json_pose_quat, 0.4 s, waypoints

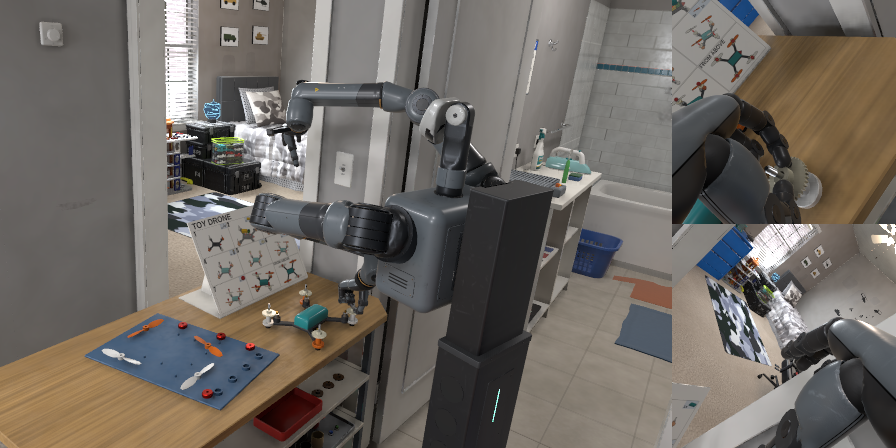R 685 -26 470, 24 -36 -90, 86 -36 37, 96, tips 17 -13 122, 29 106 123, 6 107 125, -18 107 121. L 363 -45 49, 3 1 -100, -99 13 -2, 3, tips 17 -32 107, 25 -58 109, 6 -45 64, -13 -42 57. Base. Camera -689 1024 828, 70 -64 -32, -65 -75 8
{"right": {"position": [0.685, -0.026, 0.470], "rotation": [0.220, 0.823, 0.523, 0.006], "gripper": 0.096, "thumb": [0.017, -0.013, 0.122], "index": [0.029, 0.106, 0.123], "middle": [0.006, 0.107, 0.125], "ring": [-0.018, 0.107, 0.121]}, "left": {"position": [0.363, -0.045, 0.049], "rotation": [0.013, -0.660, 0.751, -0.005], "gripper": 0.003, "thumb": [0.017, -0.032, 0.107], "index": [0.025, -0.058, 0.109], "middle": [0.006, -0.045, 0.064], "ring": [-0.013, -0.042, 0.057]}, "base": [0.000, 0.000, 0.000]}

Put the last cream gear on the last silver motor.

{"right": {"index": [0.029, 0.106, 0.124]}, "left": {"position": [0.363, -0.045, 0.048], "gripper": 0.004, "thumb": [0.017, -0.030, 0.107], "index": [0.025, -0.059, 0.109], "ring": [-0.013, -0.041, 0.057]}}
